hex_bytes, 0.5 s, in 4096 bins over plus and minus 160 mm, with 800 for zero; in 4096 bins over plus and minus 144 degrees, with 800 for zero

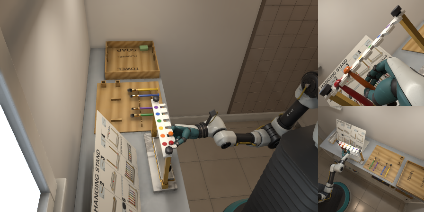R 90 835 688, -56 8 -82, -83 -2 56, 10, tips 15 34 124, 23 59 125, 6 58 125, -10 43 56, -22 42 51. Base. Camera 1016, 4 68 73, 100 -6 0

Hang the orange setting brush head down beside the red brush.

7B382E82E800800800FFF800800800800800800800800800800800800800800800800800800
